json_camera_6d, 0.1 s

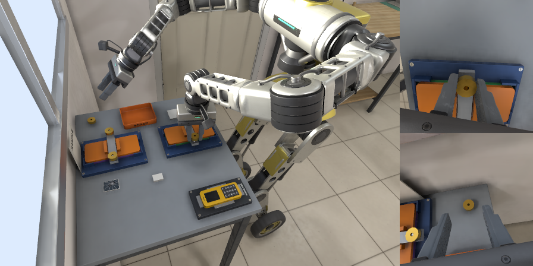R -327 -140 842, -69 65 30, -37 -68 63, 45. L -16 11 805, -6 69 72, -99 7 -15, 25. Base. Camera 650, 6 -69 -72
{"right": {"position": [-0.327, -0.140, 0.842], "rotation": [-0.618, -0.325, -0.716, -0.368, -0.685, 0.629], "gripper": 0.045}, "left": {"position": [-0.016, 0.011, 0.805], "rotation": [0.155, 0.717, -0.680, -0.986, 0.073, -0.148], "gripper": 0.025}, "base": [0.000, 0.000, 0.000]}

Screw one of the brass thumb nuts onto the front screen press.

{"right": {"position": [-0.326, -0.140, 0.842], "rotation": [-0.618, -0.325, -0.716, -0.369, -0.685, 0.629], "gripper": 0.045}, "left": {"position": [-0.017, 0.014, 0.809], "rotation": [0.156, 0.716, -0.680, -0.986, 0.074, -0.148], "gripper": 0.015}, "base": [0.000, 0.000, 0.000]}
